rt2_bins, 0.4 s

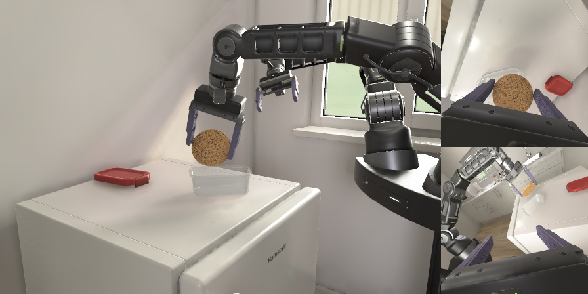R 398 -277 1058, 26 84 -48, 84 -44 -31, 110. L 660 3 985, 12 -35 -93, 87 -42 27, 99. Camera 794 887 1192, -17 -96 -23, -98 18 0

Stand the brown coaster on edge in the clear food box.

0 128 128 128 128 128 128 0 112 105 125 89 155 153 35
